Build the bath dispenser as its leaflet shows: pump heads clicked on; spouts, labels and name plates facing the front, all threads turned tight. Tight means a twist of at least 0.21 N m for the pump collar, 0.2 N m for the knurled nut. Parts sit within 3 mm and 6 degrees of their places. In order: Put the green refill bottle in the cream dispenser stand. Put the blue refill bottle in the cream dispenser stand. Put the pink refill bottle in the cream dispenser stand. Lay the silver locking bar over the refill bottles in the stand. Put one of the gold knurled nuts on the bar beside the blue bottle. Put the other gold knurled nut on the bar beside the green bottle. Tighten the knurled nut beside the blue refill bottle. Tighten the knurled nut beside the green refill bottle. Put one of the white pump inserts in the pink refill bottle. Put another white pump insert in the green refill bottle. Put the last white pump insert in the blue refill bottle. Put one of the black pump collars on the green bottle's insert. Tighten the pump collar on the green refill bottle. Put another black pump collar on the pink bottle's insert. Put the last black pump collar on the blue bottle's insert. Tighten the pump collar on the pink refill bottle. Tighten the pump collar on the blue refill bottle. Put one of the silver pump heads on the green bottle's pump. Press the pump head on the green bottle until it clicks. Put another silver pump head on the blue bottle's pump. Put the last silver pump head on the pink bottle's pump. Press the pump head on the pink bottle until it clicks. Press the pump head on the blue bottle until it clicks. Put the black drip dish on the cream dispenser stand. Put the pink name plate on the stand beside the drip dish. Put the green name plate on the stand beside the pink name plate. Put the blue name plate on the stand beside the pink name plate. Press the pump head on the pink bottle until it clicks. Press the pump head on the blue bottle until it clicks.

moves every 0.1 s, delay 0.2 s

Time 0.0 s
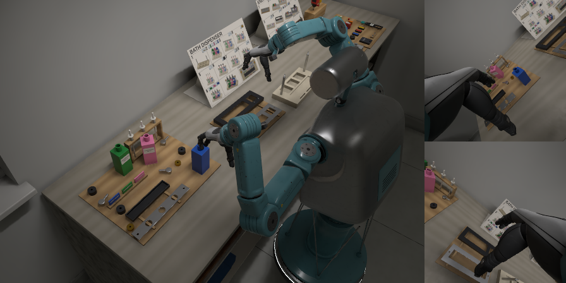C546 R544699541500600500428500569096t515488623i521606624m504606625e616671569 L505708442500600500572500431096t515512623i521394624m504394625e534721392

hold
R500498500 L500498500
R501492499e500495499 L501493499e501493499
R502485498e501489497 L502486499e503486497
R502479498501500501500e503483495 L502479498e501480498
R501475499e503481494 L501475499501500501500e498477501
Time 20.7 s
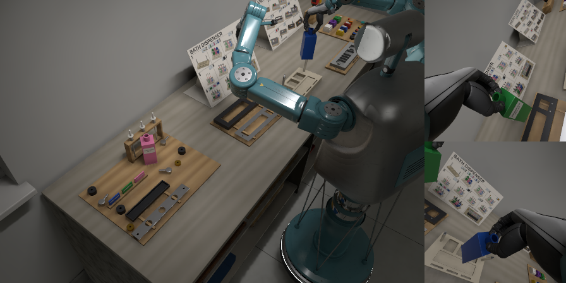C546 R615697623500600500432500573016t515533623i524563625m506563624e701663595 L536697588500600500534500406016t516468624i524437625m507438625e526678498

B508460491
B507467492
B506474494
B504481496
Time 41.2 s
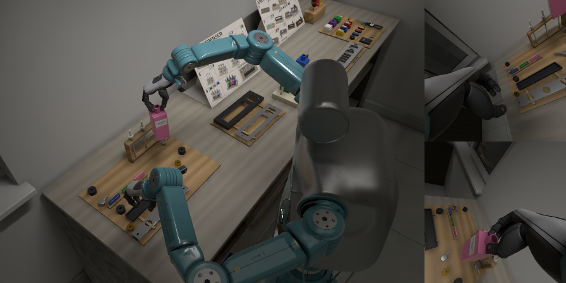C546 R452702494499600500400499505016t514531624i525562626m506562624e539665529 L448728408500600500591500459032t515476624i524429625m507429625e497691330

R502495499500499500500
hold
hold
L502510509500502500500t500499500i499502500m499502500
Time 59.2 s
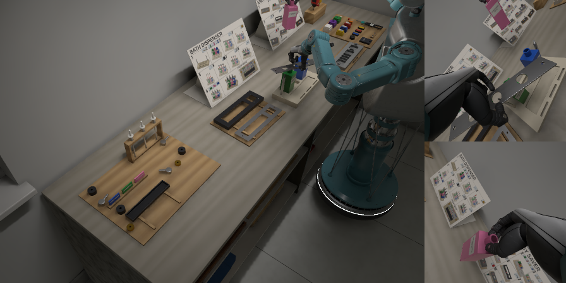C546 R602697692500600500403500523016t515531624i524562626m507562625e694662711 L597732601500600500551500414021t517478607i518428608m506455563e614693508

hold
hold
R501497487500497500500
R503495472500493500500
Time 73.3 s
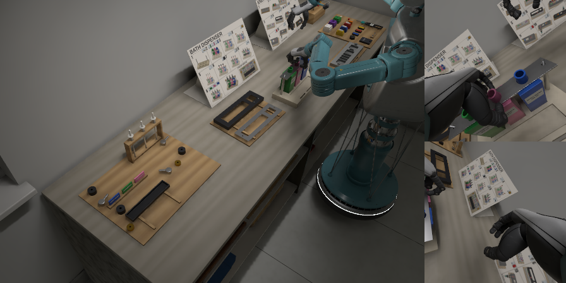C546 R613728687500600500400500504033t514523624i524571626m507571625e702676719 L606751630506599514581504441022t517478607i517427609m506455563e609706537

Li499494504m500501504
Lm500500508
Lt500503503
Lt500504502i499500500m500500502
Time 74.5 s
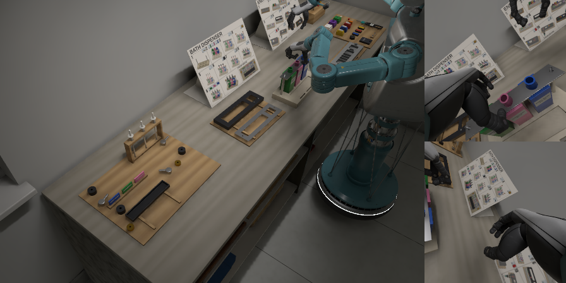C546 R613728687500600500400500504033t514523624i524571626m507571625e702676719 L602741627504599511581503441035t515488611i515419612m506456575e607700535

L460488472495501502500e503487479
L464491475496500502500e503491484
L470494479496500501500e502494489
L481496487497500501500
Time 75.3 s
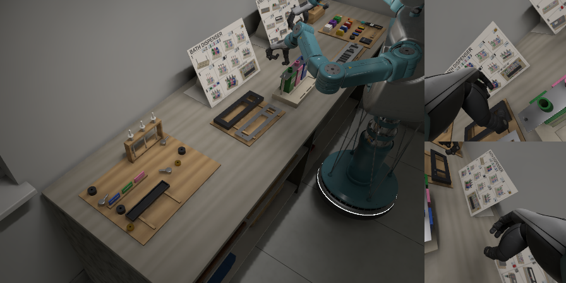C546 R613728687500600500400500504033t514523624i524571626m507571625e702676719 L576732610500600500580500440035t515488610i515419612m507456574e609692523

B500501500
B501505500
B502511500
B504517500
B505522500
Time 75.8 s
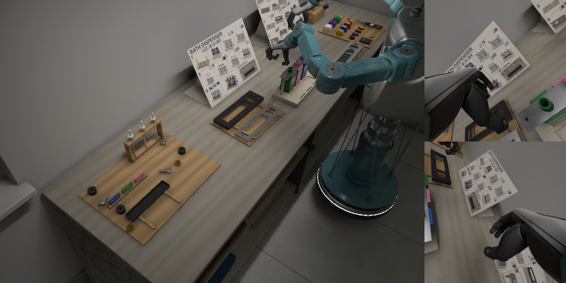C546 R612728686500600500400500504033t514523624i524571626m507571625e702676718 L576732609500600499580500440035t515488610i515419612m507456574e608693522

B506527500
B506532500
B507536500
B509541500
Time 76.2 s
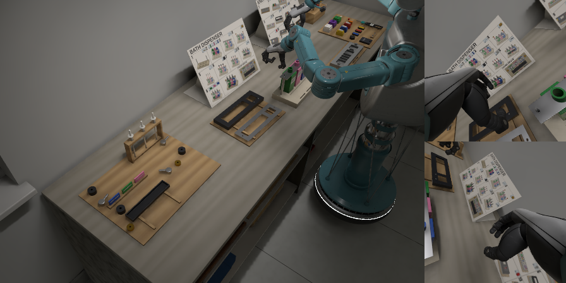C546 R606728679500600500400500504033t514523624i524571626m507571625e696676711 L570732602500600499580500440035t515488610i515419612m507456574e602693515

B510545500
B510549500
B511553500
B512556500
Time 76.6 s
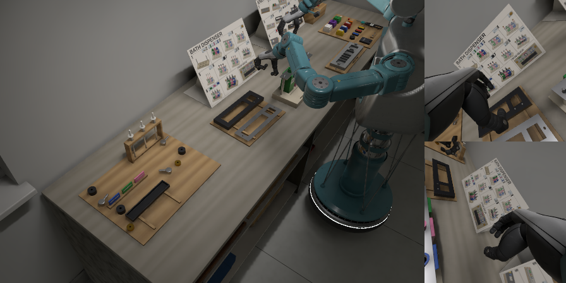C546 R595728664500600500400500504033t514523624i524571626m507571625e685676696 L559732587500600499580500440035t515488610i515419612m507456574e591693500

B512559500
B513562500
B514565499
B514567499
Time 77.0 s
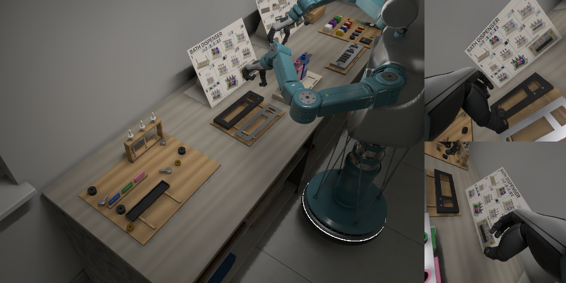C546 R580728644500600500400500504033t514523624i524571626m507571625e670676676 L544732567500600499580500440035t515488610i515419612m507456574e576693480

B514568500
B514569500
B515571500
B515571500
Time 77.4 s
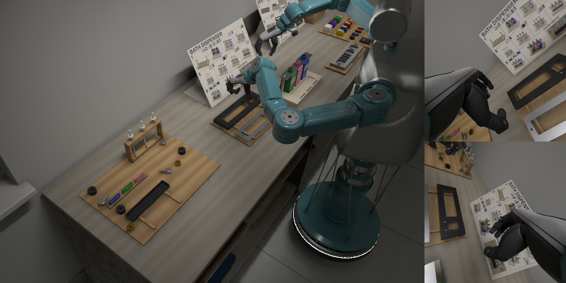C546 R562728620500600500400500504033t514523624i524571626m507571625e652676652 L526732542500600499580500440035t515488610i515419612m507456574e558693456

B515571500
B514570500
B514570500
B514569500
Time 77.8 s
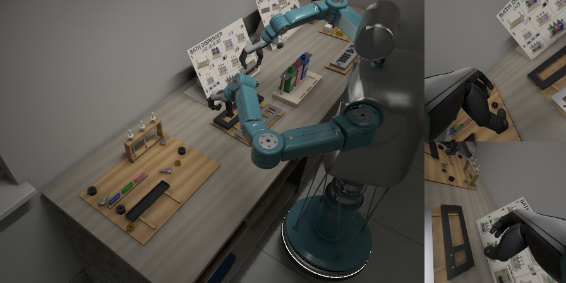C546 R543728594500600500400500504033t514523624i524571626m507571625e632676626 L506732517500600500580500440035t515488610i515419612m507456574e538693430

B514567500
B514564500
B513562500
B513560500
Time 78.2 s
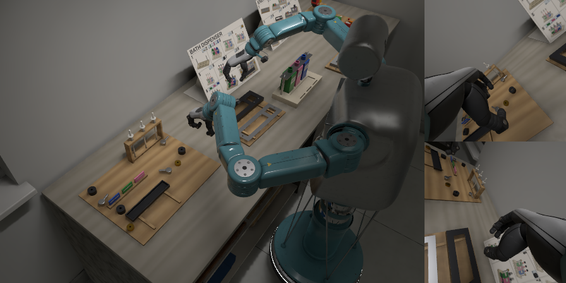C546 R524728568500600500400500504033t514523624i524571626m507571625e613676601 L487732491500600500580500440035t515488610i515419612m507456574e520693405

B512557500
B511553500
B510549500
B510546500
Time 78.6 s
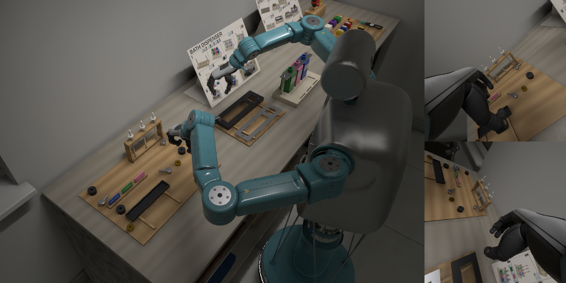C546 R507728546500600500400500504033t514523624i524571626m507571625e597676579 L471732469500600500580500440035t515488610i515419612m507456574e503693383

B509542500
B508537499
B506532499
B505527500
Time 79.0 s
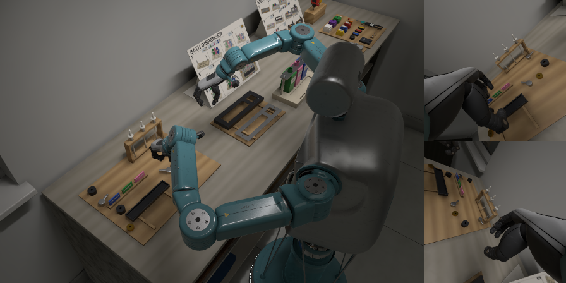C546 R494728530500600500400500504033t514523624i524571626m507571625e584676562 L458732453500600500580500440035t515488610i515419612m507456574e490693366

B505522501
B504517500
B502511500
B501506500
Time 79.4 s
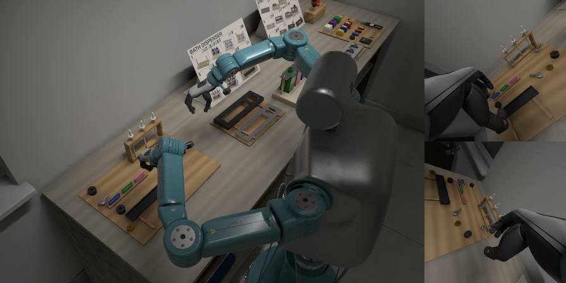C546 R487728519500600500400500504033t514523624i524571626m507571625e577676552 L451732442500600500580500440035t515488610i515419612m507456574e483693356

hold
hold
hold
hold
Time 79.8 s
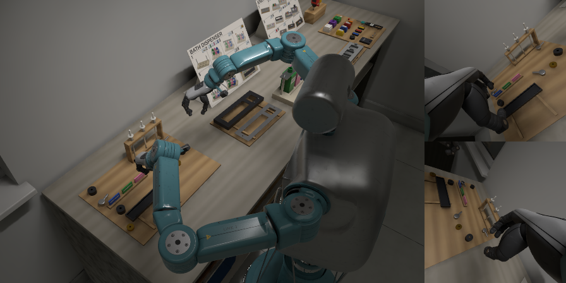C546 R485728517500600500400500504033t514523624i524571626m507571625e575676549 L449732440500600500580500440035t515488610i515419612m507456574e481693353

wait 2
Lt500500501i500499501
Lt501504506i501494507m499500510
Lt504511511i503485512m498490531
Lt500519512i505480511m499460548
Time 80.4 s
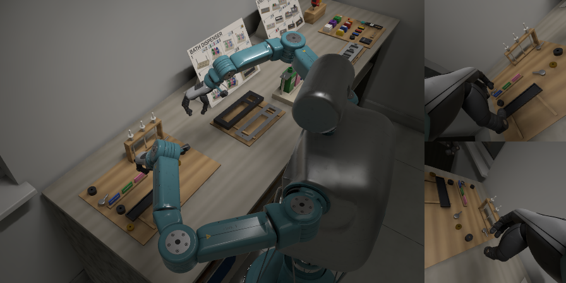C546 R485728517500600500400500504033t514523624i524571626m507571625e575676549 L449732440500600500580500440036t515488611i515418613m506456574e481693353

Lt499519507i507484505m500446540
Lt499512502i506493501m502454521
Lt499506499i504498500m502471503
Lm501485499
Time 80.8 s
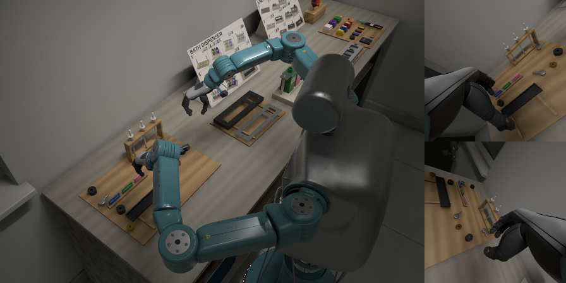C546 R485728517500600500400500504033t514523624i524571626m507571625e575676549 L449732440500600500580500440088t516508624i521396625m505415625e481693353

hold
hold
Lt500501500
hold
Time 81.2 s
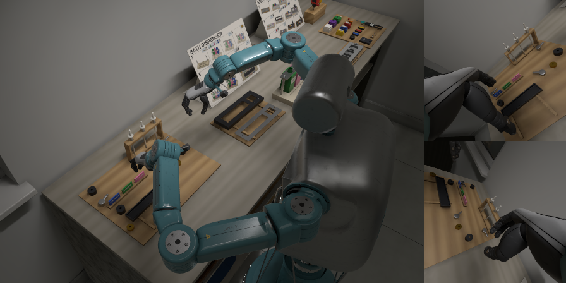C546 R485728517500600500400500504033t514523624i524571626m507571625e575676549 L449732440500600500580500440096t515512623i523396625m507394625e481693353

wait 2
R495509494t501499500i500501499m500501500 L496506496500498500500t500494501i501505500m500506500
R490518488 L493511492500496500500t500489501i501511500m500512500
R484528482i500501500 L490515490500495500500t500489501m500513500
R481534479500499500500 L489515489500495500500t500487500i500506498m500513500
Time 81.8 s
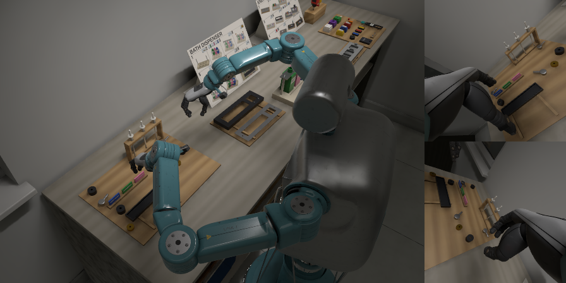C546 R484730515500600500400500504034t515523624i524571625m507571625e574677549 L448734439500600499581500442096t515509624i524400626m506397625e481693353

R480538477 L488518487500494500500t500487500i500507499m500512500
R480538476 L486521486500493500500t500487500i500511500m500512500
R481539476 L486523485500492500500t500487500i500514500m500512500
R481540477500499501500 L486523485500492500500t500488500i500512500m500512500
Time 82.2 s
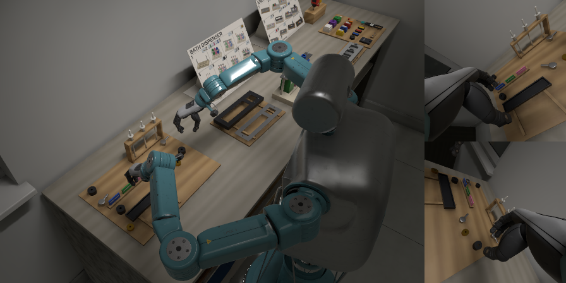C546 R476745507501600500400501503035t515522624i524572625m507572625e563683544 L443741434500600500586500449066t515494624i524411625m506413625e482696351

R482540479 L486523485500492501500t500490500i500510500m500506500
R484539482 L486523485500492501500t500496500i500503500
R490534488 L486524486500492500500t500502500i500501500m500501500
R495528493 L487524486500492500500t500498500i500502500m500503500
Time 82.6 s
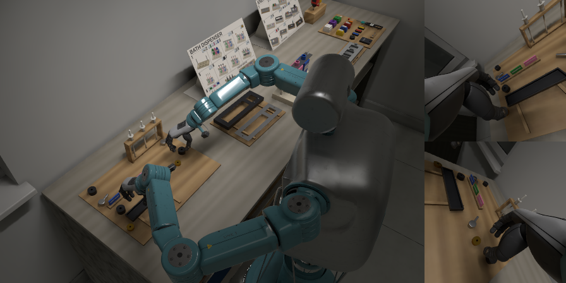C546 R468762497500600499400500502035t515522624i524572625m507572625e553693535 L436751428500600500591500459040t515480624i524426625m506425625e483700348

R498516498 L488524487500493500500t500492498i499505499m500504499e502506499
R500505500501499500500 L489525488500493500500t500499500i500502500m500501500
L490522491500494501500t500496500i500502500m500502500
R500500500500500500500 L494521494500495500500t501489498i500505499m500506499
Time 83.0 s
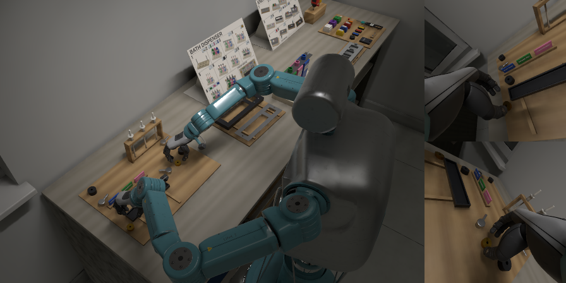C546 R465772495500600500400500502035t515522624i524572625m507572625e549700530 L431761422500600500595499470033t515477624i524429625m506428625e484704348

L496518496500496500500t500498500i500501500m500501500
L497516497500497500500t500504501i500498501m500499501
L498510498i500496501
hold
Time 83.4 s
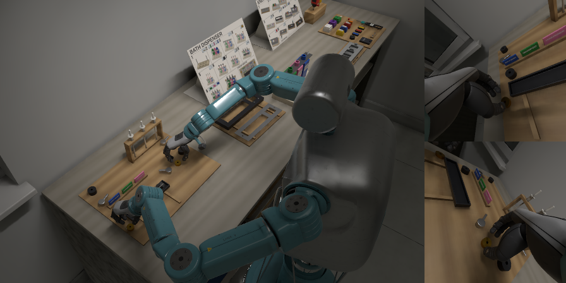C546 R465772495500600500400500502035t515522624i524572625m507572625e549700530 L428770419500600500597499477025t516472623i524431625m506431624e485707349

Lm500499500
hold
R500501500 L500501500
R500506500 L501506500
R500511500 L501511501
R500514500 L501514501500499501500
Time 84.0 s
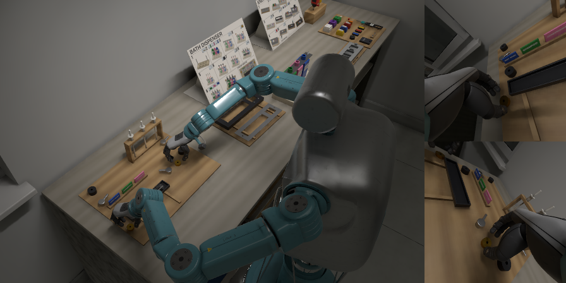C546 R465772495500600500400500502035t515522624i524572625m507572625e549700530 L428772419500600500597500477035t515478625i524428625m506428625e485709349

R499513500 L500514500
R500509500 L500509500500500500500
hold
R500500500
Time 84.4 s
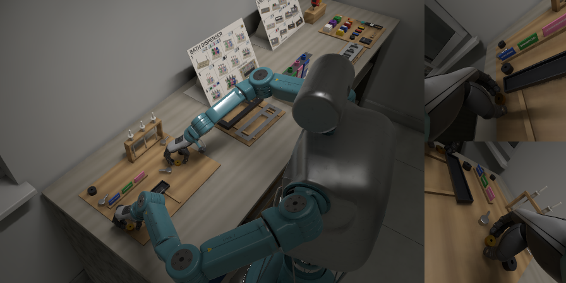C546 R465777495500600500400500502035t515522624i524572625m507572625e549703529 L428777419500600500598500478035t515478625i524428625m506428625e485711350

hold
Rt500502500i500497500m500497500 Lt500496500i500503500m500503500
Rt500508500i500491500m500492500 Lt500490500i500508500m500509500
Rt500506500i500494500m500495500 Lt500496500i500504500m500503500
Rt500505499i500498499m500498499 Lt500493498i500503499m500503499
